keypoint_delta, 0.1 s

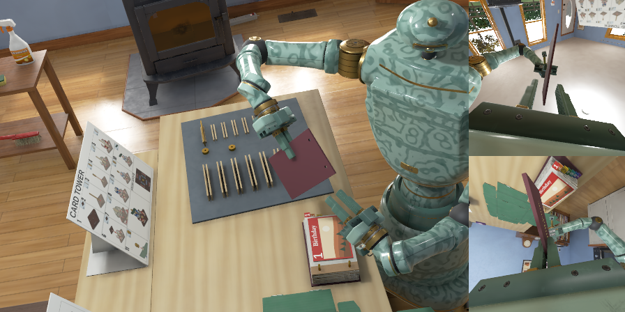R 0 971 1038, 40 61 -68, 71 26 65, 5. L 97 1033 915, -58 -32 74, -68 -30 -67, 36. Base. Camera 1257, -11 67 73, 99 16 0

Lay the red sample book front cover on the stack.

R512504493512488498504487492 L500500500 B500500500
